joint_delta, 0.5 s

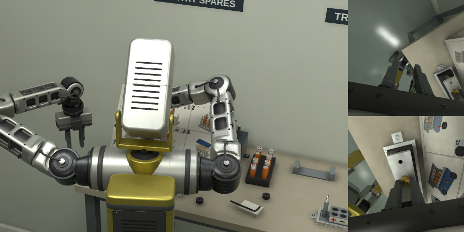R joints 117 2 -110 96 -61 80 12, 348 26 84, -6 -16 -99, 95 -30 0, 18. L joints 132 65 -115 124 -68 93 -98, 340 260 151, 0 0 -100, 46 -89 0, 32. Torso joints 357. Base. Camera -1213 -106 1078, 89 2 -46, 4 -100 3

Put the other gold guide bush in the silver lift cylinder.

R498495487503497484501514 L499500500500499499500500 B500500500
